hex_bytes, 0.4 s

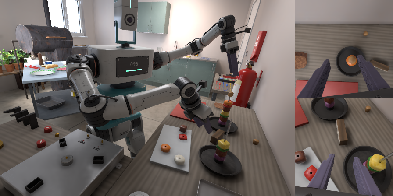R 278 361 566, 54 79 29, 49 0 -87, 44. L 484 157 811, 36 93 -10, -27 0 -96, 65. Base. Camera 490, 3 39 92, 100 -6 0

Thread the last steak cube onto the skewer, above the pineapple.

7E43D19719C78025B3A738008008008008008007EC800800800
